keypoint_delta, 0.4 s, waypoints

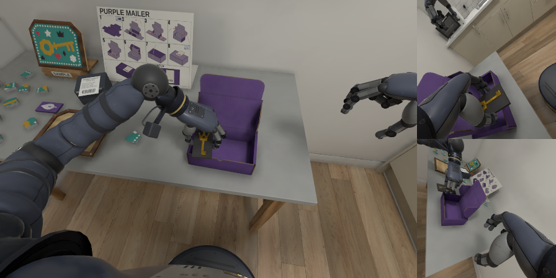R 329 307 271, -11 99 13, -63 -17 76, 65, tips 15 7 124, 23 86 125, 6 87 125, -10 41 66, -21 39 60. L -13 449 311, 2 100 3, -100 1 6, 51, tips 14 -11 124, 24 -77 126, 6 -77 125, -10 -42 58, -22 -41 53. Base. Camera 602, 0 81 58, 100 0 0

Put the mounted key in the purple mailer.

R500500500496500504501500497t500500500i500500500m500500500r500500500l501500500 L501500499515500498485500499t500492499i500502500m500504500r500501500l501501501 B500500500
